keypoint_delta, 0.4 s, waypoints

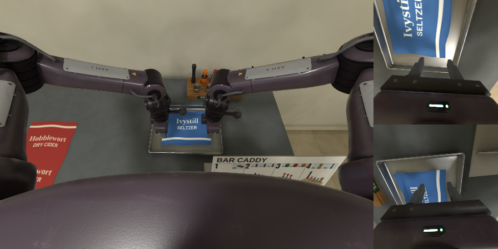R 105 620 302, 1 100 0, -1 0 -100, 57. L -100 619 301, 0 100 0, -2 0 -100, 59. Base. Head 0 62. Camera 728, 0 88 47, 100 0 0

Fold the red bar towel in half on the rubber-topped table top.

R501497480499500504497499495 L500497480500499498500499498 B500500500 E501500
